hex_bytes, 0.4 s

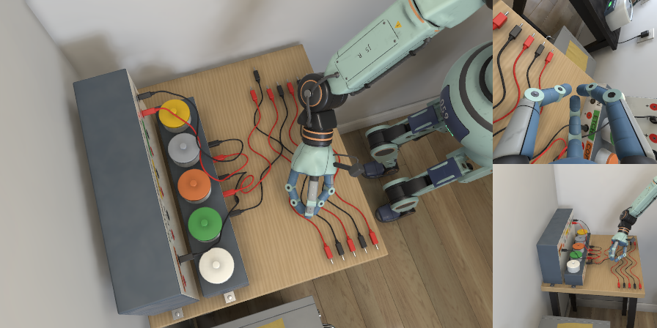R 111 907 217, -8 64 -76, -89 -39 -23, 10, tips 0 -14 145, 10 6 145, -11 6 145. Camera 1026, -2 94 33, 100 2 0

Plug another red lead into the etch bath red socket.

88566296DAD499553AE4D800800800800800800800800800
